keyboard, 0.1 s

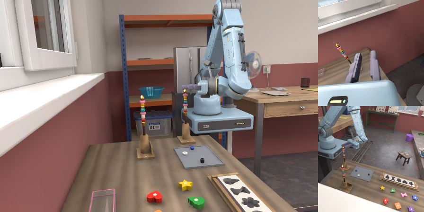R 102 102 909, -97 0 25, 25 0 97, 22. Camera 330, -1 19 98, 100 4 0

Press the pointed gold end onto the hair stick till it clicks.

> f2
